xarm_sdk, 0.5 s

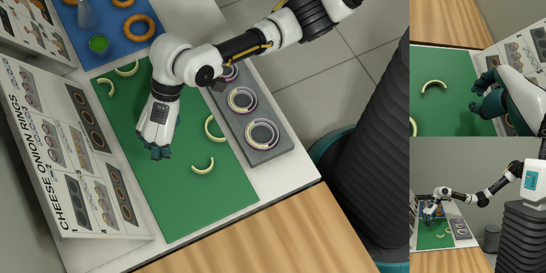R 567 -357 881, 0 -1 -100, 87 50 -1, 17, tips 15 31 125, 23 63 125, 7 63 125, -10 40 66, -21 39 59. Base. Camera 871 84 2065, -29 -31 -91, -74 68 1
arm.set_servo_cartesian([566.7, -356.6, 880.6, -179.6, 0.2, 119.7])
arm.set_gripper_position(150)
arm.move_thumb(15.1, 30.9, 124.6)
arm.move_index(23.5, 62.9, 125.5)
arm.move_middle(6.6, 62.6, 125.4)
arm.move_ring(-9.7, 40.4, 66.2)
arm.move_little(-21.4, 38.9, 59.5)
base.move(0.0, 0.0, 0.0)

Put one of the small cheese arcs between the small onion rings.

arm.set_servo_cartesian([564.9, -358.3, 880.9, -179.7, 0.2, 119.7])
arm.set_gripper_position(147)
arm.move_thumb(15.2, 30.7, 124.6)
arm.move_index(23.3, 62.3, 125.5)
arm.move_middle(5.8, 62.4, 125.3)
arm.move_ring(-9.7, 40.2, 65.6)
arm.move_little(-21.2, 38.9, 59.5)
base.move(-46.2, -50.9, 7.3)
